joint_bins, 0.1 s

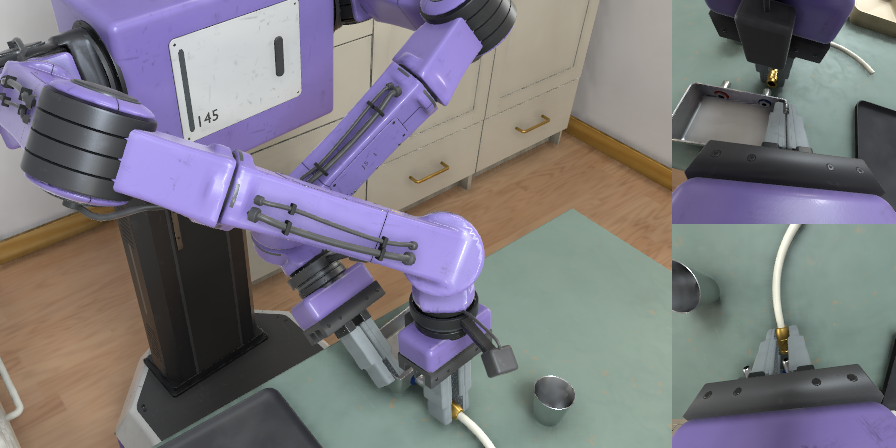R joints 112 14 53 84 88 68 44, 568 -53 16, 18 0 -98, -2 -100 0, 17. L joints 107 -8 57 102 20 95 99, 495 -80 24, 82 4 -57, 6 -100 0, 5. Torso joints 655. Camera 843 -467 686, -57 51 -65, 66 75 0

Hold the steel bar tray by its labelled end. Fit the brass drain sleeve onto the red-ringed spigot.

128 128 128 128 128 128 128 0 128 128 128 128 128 128 128 0 128
